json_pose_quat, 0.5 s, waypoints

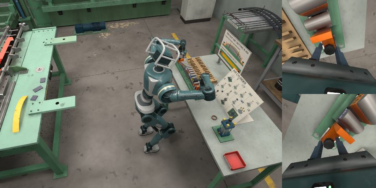R 418 -128 907, 1 -1 -100, 63 78 0, 42. L 434 415 908, 0 0 -100, -85 53 0, 42. Base. Camera -416 -1195 2229, 16 66 -73, 97 -24 -1
{"right": {"position": [0.418, -0.128, 0.907], "rotation": [0.005, 0.333, 0.943, -0.002], "gripper": 0.042}, "left": {"position": [0.434, 0.415, 0.908], "rotation": [0.001, -0.486, 0.874, 0.002], "gripper": 0.042}, "base": [0.000, 0.000, 0.000]}

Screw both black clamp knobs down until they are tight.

{"right": {"position": [0.417, -0.128, 0.906], "rotation": [0.006, -0.206, 0.979, -0.002]}, "left": {"position": [0.433, 0.416, 0.908], "rotation": [0.001, -0.870, 0.494, 0.003]}}
